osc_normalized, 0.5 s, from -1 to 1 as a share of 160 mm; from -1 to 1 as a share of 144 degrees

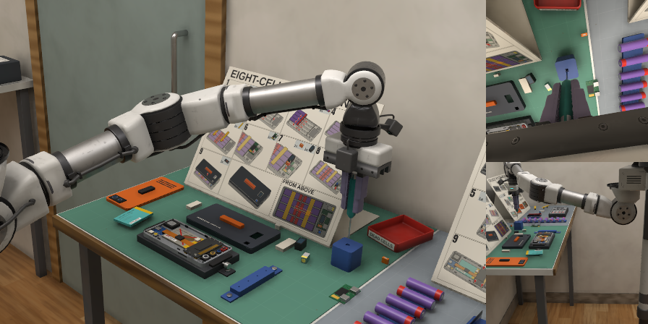R 852 -175 977, 0 -1 -100, 27 -96 1, 14. Base. Camera 132 -912 1466, 51 77 -38, 84 -53 3

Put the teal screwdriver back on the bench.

[-0.002, 0.002, -0.082, 0.000, 0.000, 0.000, 1.00, 0.000, 0.000, 0.000]
